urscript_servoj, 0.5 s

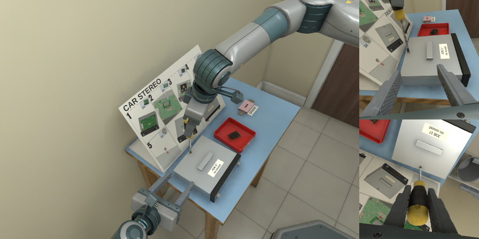R joints 95 12 -96 87 -98 79 -114, 678 36 203, 24 5 -97, -20 98 1, 32. L joints 34 37 -28 86 102 -74 114, 641 168 100, 9 -88 -47, -99 -10 0, 70. Torso joints 711. Base. Camera 406 423 815, 40 -50 -77, -82 -56 -7
servoj([1.6641, 0.2038, -1.6818, 1.5246, -1.7020, 1.3706, -1.9939]) # right
rq_move(190) # right
servoj([0.5990, 0.6461, -0.4888, 1.5007, 1.7786, -1.2926, 1.9858]) # left
rq_move(115) # left
set_torso([0.711])
set_base([0.000, 0.000, 0.0000])

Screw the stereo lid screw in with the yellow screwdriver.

servoj([1.6615, 0.0011, -1.7006, 1.2236, -1.6313, 1.6389, -0.8500]) # right
rq_move(255) # right
servoj([0.6000, 0.6454, -0.4895, 1.5004, 1.7778, -1.2926, 1.9871]) # left
set_base([0.000, 0.000, -0.0001])
